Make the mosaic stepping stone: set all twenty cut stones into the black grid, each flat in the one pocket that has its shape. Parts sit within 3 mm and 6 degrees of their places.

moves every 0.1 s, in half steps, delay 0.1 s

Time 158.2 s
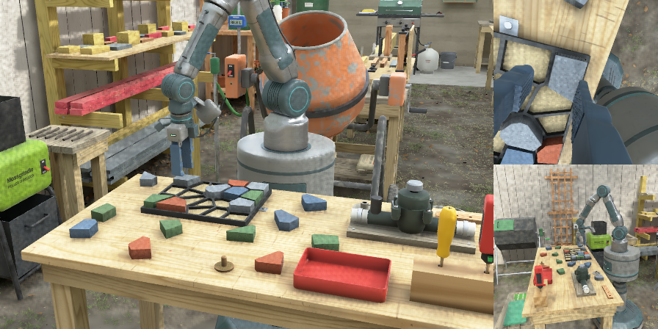C519 R452644651505599513536486592052e499507679

R418500414500520500500
R416500414500520500500
R418500414498520500500
R416500414498522501500
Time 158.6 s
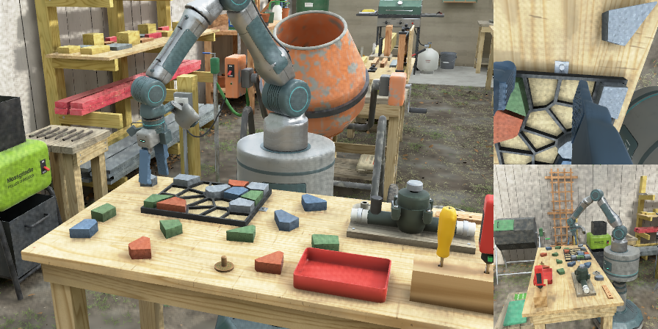C519 R437644635507599513547485587070e488515669

R417500412498522501500
R417500412498520501500
R420504416500518502500
R428508425499518504500
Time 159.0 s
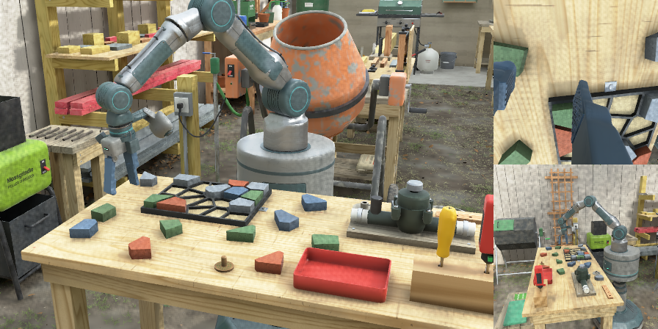C519 R416644614510599512562485577070e476529658

R449510446497514503500
R470508470498508501500
R488504489
R499500498
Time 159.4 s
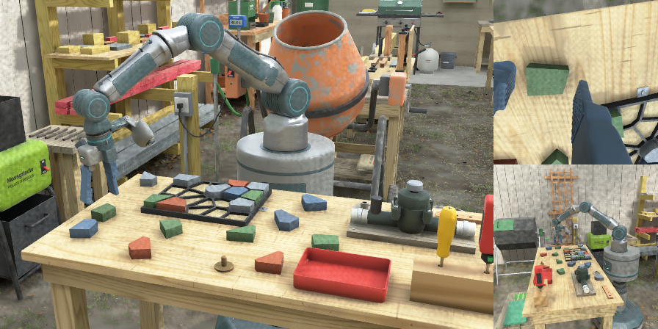C519 R406647603510599511568485572070e468542651

hold
hold
R500512500
R499528498
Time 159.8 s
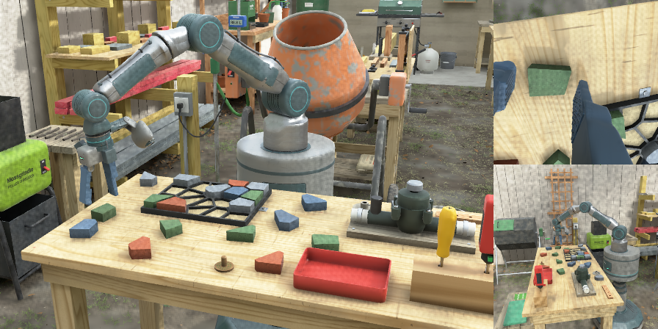C519 R406647603510599511568485572070e468543651

R499534498
R500528500
R501516502
R501510502
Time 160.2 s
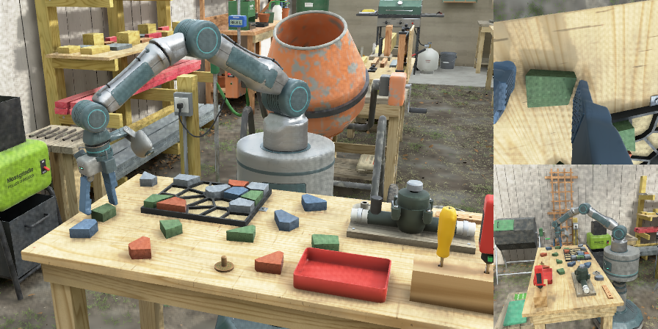C519 R406654603510599511568485572070e466546649

R500504500
hold
R502498500
R502498500500500502479
